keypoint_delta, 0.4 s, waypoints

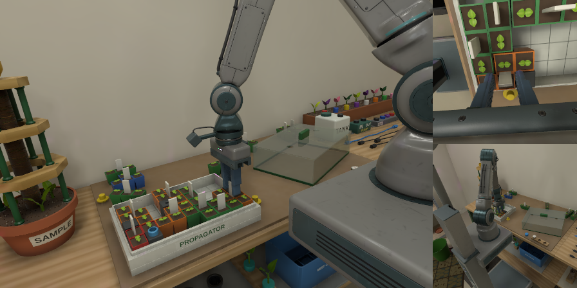R 14 334 608, 0 100 1, -50 -1 87, 31. Camera 1206, -2 34 94, 100 7 0

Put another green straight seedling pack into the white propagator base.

R499485500501501500501501500
